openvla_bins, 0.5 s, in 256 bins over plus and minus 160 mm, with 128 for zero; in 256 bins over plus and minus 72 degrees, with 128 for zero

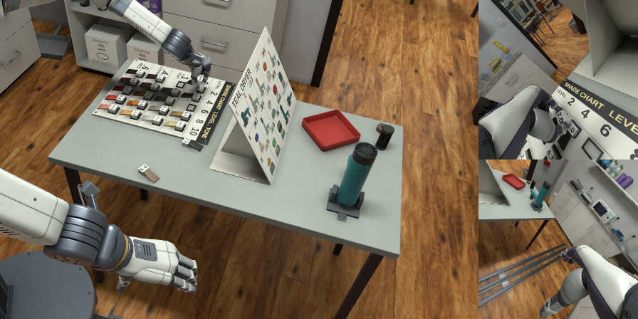R -149 213 803, -9 68 72, 96 -13 25, 96, tips 15 -12 123, 21 106 124, 4 106 125, -13 107 122, -28 104 102. L -135 -264 1556, -9 69 72, -58 55 -60, 12, tips 16 -29 124, 16 -66 125, 6 -45 63, -10 -43 56, -22 -42 51. Base. Camera 1827, 9 -69 -72

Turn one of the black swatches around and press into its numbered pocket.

128 128 128 128 128 128 255 128 128 128 128 128 128 128 128 128 128 128 128 128 128 128 129 120 159 131 108 106 0 128 128 128 128 128 128 128 128 128 128 128 128 128 128 128 128 128 128
